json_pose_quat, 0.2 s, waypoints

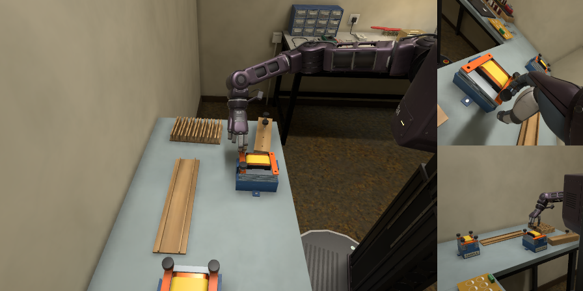R 525 35 122, 1 0 -100, -38 93 0, 42, tips 13 13 105, 21 68 106, 6 66 105, -8 34 55, -18 33 50. Base. Camera 382 652 662, 25 -71 -66, -94 -34 1
{"arm": {"position": [0.525, 0.035, 0.122], "rotation": [0.003, -0.193, 0.981, 0.000], "gripper": 0.042, "thumb": [0.013, 0.013, 0.105], "index": [0.021, 0.068, 0.106], "middle": [0.006, 0.066, 0.105], "ring": [-0.008, 0.034, 0.055], "little": [-0.018, 0.033, 0.050]}, "base": [0.000, 0.000, 0.000]}

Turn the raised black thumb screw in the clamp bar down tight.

{"arm": {"position": [0.541, 0.031, 0.121], "rotation": [0.004, -0.193, 0.981, -0.001], "gripper": 0.041, "index": [0.020, 0.065, 0.106], "little": [-0.018, 0.033, 0.049]}}
